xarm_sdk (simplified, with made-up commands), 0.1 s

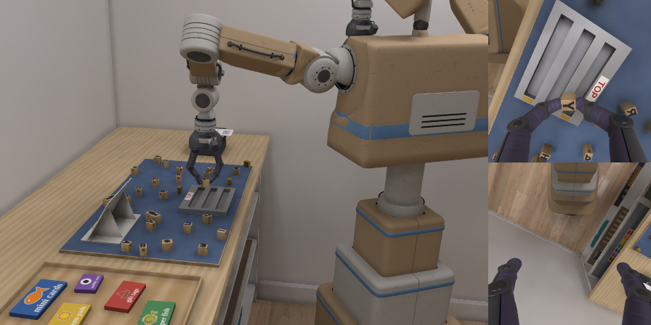R 347 -13 351, 0 0 -100, 0 100 0, 126, tips 0 -74 146, 0 74 147. L 205 520 70, 0 1 -100, -11 99 1, 15, tips 0 15 146, 0 -17 146. Base. Camera -1132 835 629, 89 -29 -35, -30 -95 2
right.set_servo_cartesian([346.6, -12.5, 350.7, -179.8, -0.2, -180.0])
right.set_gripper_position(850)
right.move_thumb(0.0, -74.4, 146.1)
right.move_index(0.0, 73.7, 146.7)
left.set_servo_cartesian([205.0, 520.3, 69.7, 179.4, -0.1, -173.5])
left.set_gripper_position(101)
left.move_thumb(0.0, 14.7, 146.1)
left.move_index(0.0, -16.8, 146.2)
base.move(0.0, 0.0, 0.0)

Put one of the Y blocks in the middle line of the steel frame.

right.set_servo_cartesian([346.6, -12.4, 350.9, -179.9, -0.1, -180.0])
left.set_servo_cartesian([156.4, 531.5, 69.0, 179.8, 0.3, -190.0])
left.set_gripper_position(3)
left.move_thumb(0.0, 6.1, 142.1)
left.move_index(0.0, -3.9, 141.9)
base.move(-0.1, 0.1, 0.0)
